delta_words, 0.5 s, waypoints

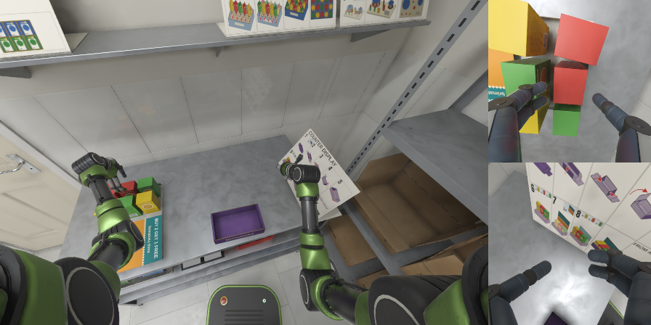R 234 711 504, 31 86 41, 80 0 -60, 48, tips 0 -33 130, 12 32 131, -12 33 131. L -602 747 486, 0 100 0, -28 0 96, 69, tips 0 43 145, 12 -42 147, -12 -42 146. Base. Head 0 50. Camera 1748, 0 77 64, 100 0 0

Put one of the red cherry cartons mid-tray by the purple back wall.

R right 0t500499500i500500500m500500500 L left 1 down 42 open 1t500501500i500500500m500500500 B500500500
